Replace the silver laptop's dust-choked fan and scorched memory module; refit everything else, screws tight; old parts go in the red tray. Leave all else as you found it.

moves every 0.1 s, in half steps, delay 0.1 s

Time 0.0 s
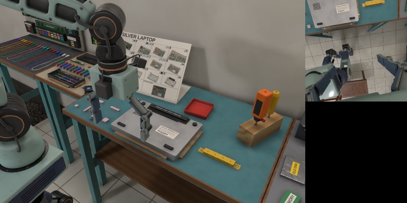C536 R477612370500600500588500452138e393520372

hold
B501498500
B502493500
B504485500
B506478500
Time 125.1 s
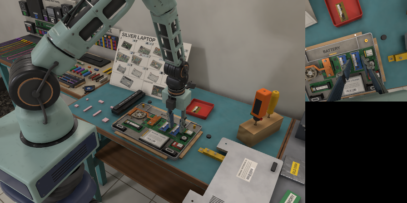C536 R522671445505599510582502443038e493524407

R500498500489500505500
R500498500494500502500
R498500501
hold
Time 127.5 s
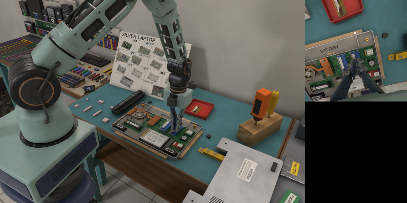C536 R522672445500600500582500442007e493527411

R500536500
hold
hold
R499524498
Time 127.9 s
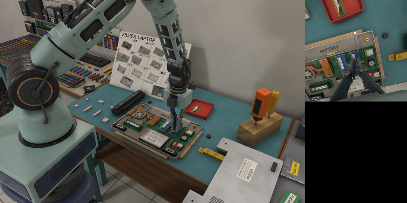C536 R522672445500600500582500443007e494528412

R500516500
R500508500
R500502500
R500500500
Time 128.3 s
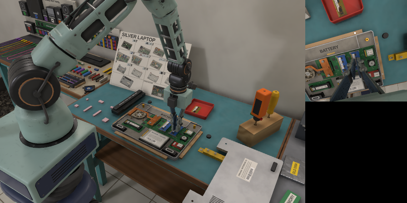C536 R522672445500600500582500443007e493528411

hold
hold
R500496500500500500533
R502490499
hold
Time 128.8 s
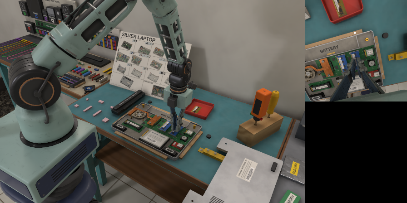C536 R522672445500600500582500443007e493527411

hold
R500506500
R500510500
R500510500
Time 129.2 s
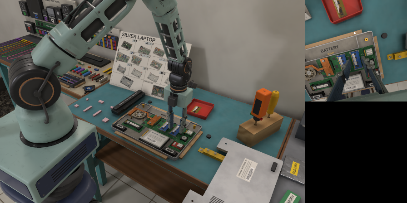C536 R522671445500600500582500443040e493527411

R500508500
hold
R500502500
R500500500500500500488
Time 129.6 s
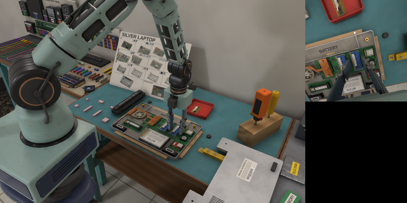C536 R522673445500600500582500443040e494528412

hold
hold
hold
hold
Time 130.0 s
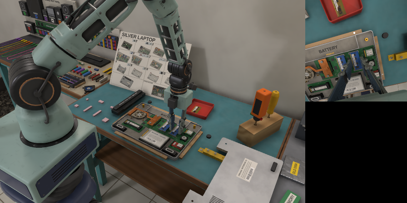C536 R522673445500600500582500442030e494528412

hold
hold
R500498500
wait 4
R500500500500498500511
hold
hold
hold
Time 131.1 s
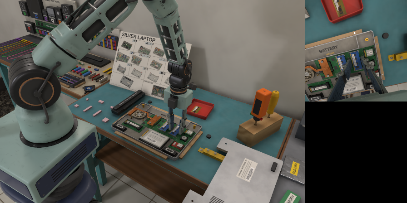C536 R522673445500600500582500443035e494528411

hold
hold
R500480500
R500462500500500500540
R494460505500500500540
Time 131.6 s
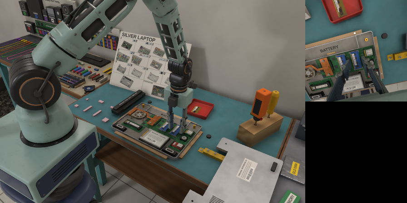C536 R522671445500600500582500443041e493527411

R488468511500496500540
R487484512500486500500
R487494509501474502500
R486500508501466502500
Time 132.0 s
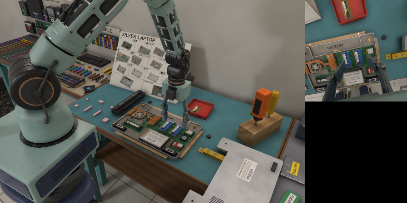C536 R520664446500600500585500447079e490522409

R487500509500464500500
R485500513500464500500e505504494
R481500514500464500500
R481500511500462500500
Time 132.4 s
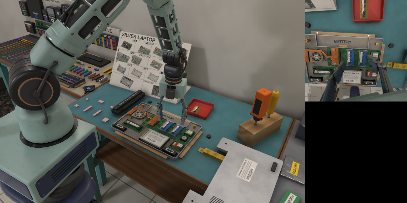C536 R517664449500600500596500471082e491522408

R481500514500462500500
R481502514500462500500
R479500515500462500500
R481500514501464502500
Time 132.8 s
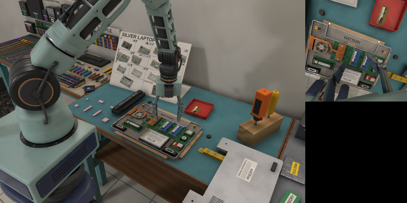C536 R513664451500600500600500500082e491523408

R481500514501464502500
R481500514500464500500
R479500515500464500500
R481500514500464500500
